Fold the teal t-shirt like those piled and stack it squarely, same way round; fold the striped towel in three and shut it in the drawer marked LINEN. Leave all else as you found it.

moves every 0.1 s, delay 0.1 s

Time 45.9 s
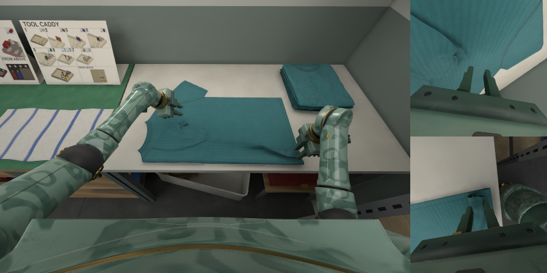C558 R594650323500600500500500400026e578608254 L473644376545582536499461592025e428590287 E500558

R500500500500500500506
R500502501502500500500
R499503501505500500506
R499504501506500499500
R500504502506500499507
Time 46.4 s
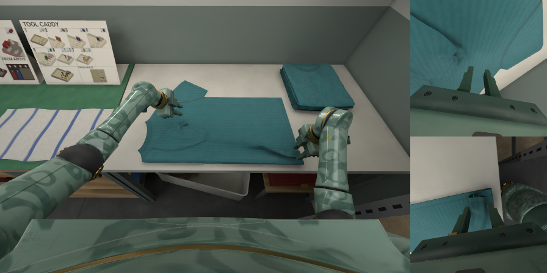C558 R594651324500600505500505400038e575609252 L473644376545582535499461592025e428590287 E500558

R500504502507500500500
R500503502507500500506
R500503502506500500500
R500503502506500500506
R500502503506500499500
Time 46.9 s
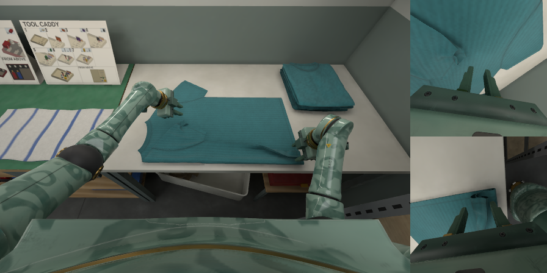C558 R594653325500599516500516401051e569611250 L473644376545582535499461592025e428590288 E500558

R500502503506500499500
R500501503505500500500
R499501504503500500500
R500501505502500500500
R500501506501500500503
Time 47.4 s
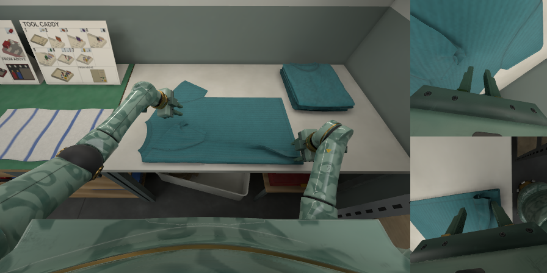C558 R594654327501597525500525403057e565611248 L473644376545582535499461592025e428590288 E500558

R500501507
R500500508e504498507
R500500509
R500500510
R500499511
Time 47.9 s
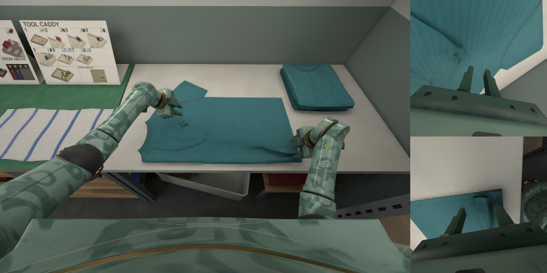C558 R594655332500597526500526403060e566610253 L473644376545582535499461592025e428590288 E500558

R500499511
R500500513
R500500513
R500499513
R500499513
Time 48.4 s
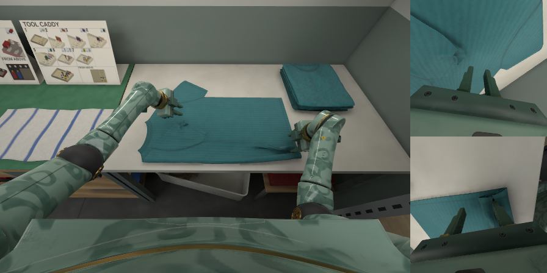C558 R594655339500597525500525403060e566608260 L473644376545582535499461592025e428590287 E500558

R500499513
R500499513
R500499512
R500499512
R500500510
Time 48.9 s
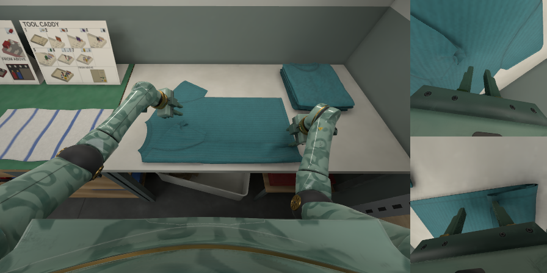C558 R594655345501597526500526403060e566606265 L473644376545582535499461592025e428590287 E500558

R500499509
R500495509
R500492508
R499488507
R499485506e507497505
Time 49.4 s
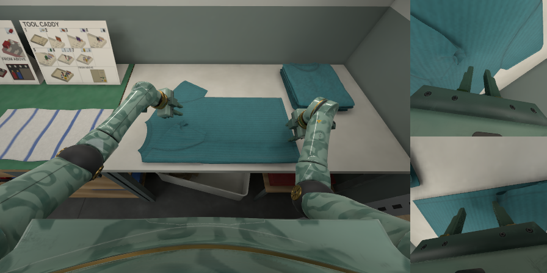C558 R594653351501597526500526403060e567604270 L473644376545582535499461592025e428590287 E500558

R500484505
R501484505
R500489504
hold
hold
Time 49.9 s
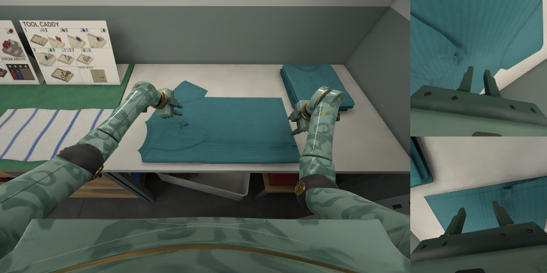C558 R594646354501597526500526403060e569602273 L473644376545582535499461592025e428590287 E500558

hold
R499498499500500500480 L500498500502502503520
R498495499 L499497501503505505500
R497494500 L498496501503507506500
R496494500 L497496502503507507500
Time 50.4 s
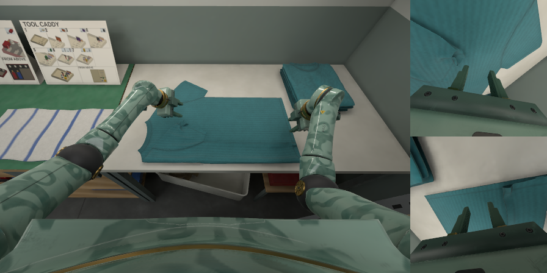C558 R593645354501597526500526403040e569602273 L473644376543583536505458591045e428590288 E500558

R496493500 L497495502504508508500
R496493500 L497495502505509509500
R496492500 L497494502505510510500
R495492500 L496494502505510510500
R495492501 L496494502505511510500
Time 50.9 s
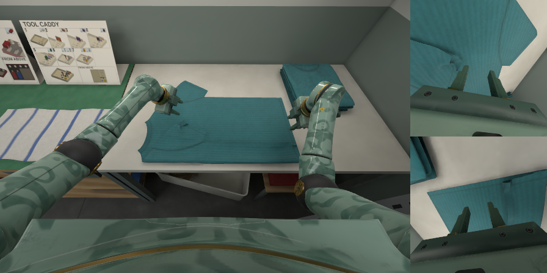C558 R591641354501597526500526403040e569602273 L471641377534587536528454584045e427588290 E500558

R495491501 L496493503505511510500
R495490500 L496493503506511511500
R495490500 L496494503506512512500
R494490500 L496493503506512512500
R494490500 L497492504506512512500
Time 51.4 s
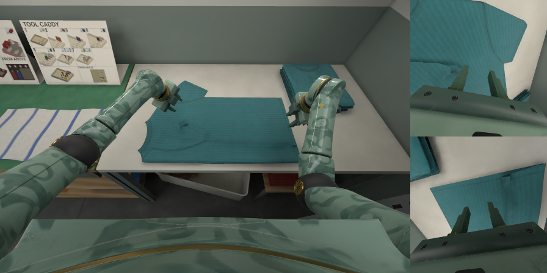C558 R588636354501597526500526403040e568602274 L469638379524589539555454570045e426585292 E500558

R494490500 L496493503506513512500
R494490501500499501500 L496493503506513512500
R494490501 L496492504506512512500
R495490500500500500500e505499501 L496492504506512512500
R495490500 L496492503506512512500
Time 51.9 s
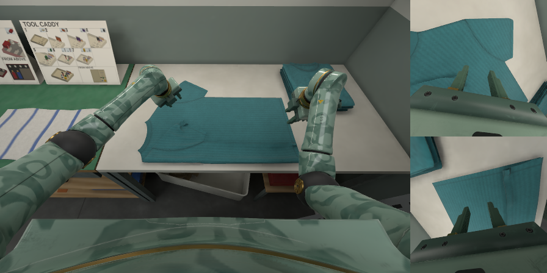C558 R585630355500597526500526403040e569601275 L466633382512588546581465546045e425583293 E500558

R495491500 L496493503506512511500
R495491500 L497492504505511511500
R494491500 L497492504505511511500
R495491500 L497493503505511510500
R496492500 L497494502505510510500
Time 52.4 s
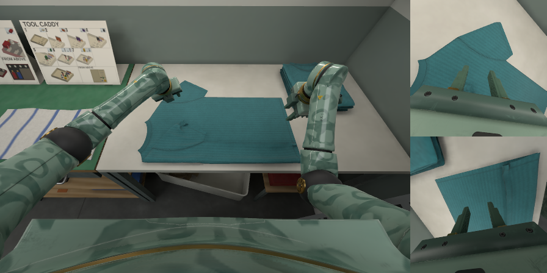C558 R582625355500597526500526403040e570600276 L464629384505585553595480524045e423581294 E500558

R495492500 L497493503505510509500
R496492501 L497494503505509509500
R496493501 L498494503504508508500
R497494500 L498494502504508507500
R497494499 L498495502504507507500
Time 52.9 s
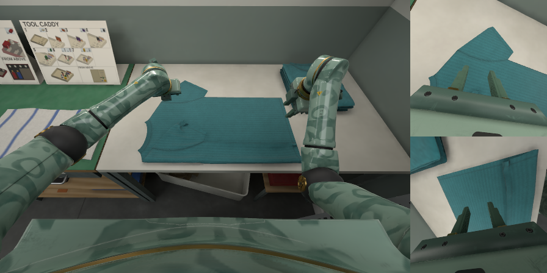C558 R579622355500597526500526403040e571599277 L463626385501580559600495506045e420580294 E500558

R497495500 L499496501503506506500
R499497500 L500497501
hold
L500500500500500500500
hold
hold
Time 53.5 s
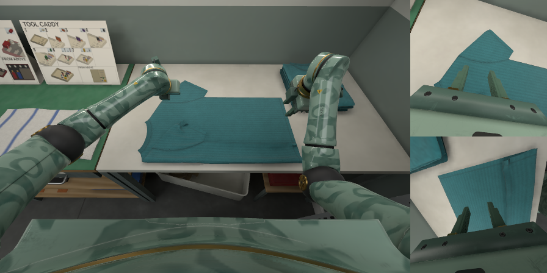C558 R579620355500597526500526403040e571599277 L463625386500579562600500500045e420580294 E500558

L500499499
B501500500
B503499500
B507498500
R500500500 B511496500
B514495500
B517494501
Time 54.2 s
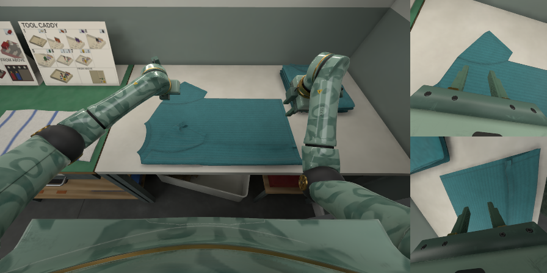C558 R579620356500597526500526403040e572599278 L463625386500579562600500500045e420580294 E500558

B520494501
B522493500
B524492500
B526492501
B526492501
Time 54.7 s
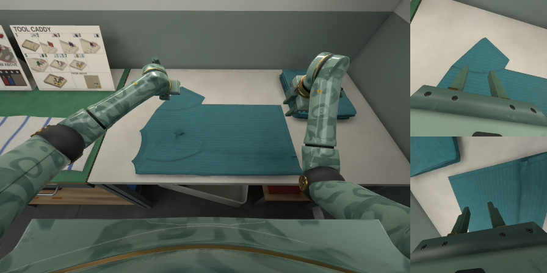C558 R579620355500597526500526403040e572599279 L463625386500579562600500500045e420580296 E500558

B525491501
B524492500
B523493500
B521493501
B519494501
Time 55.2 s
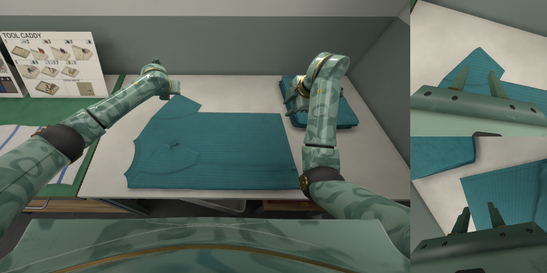C558 R579620355500597526500526403040e572599278 L463625386500579561600500500045e420580295 E500558

B516495500
B513495500
B510496500
B506498500
hold
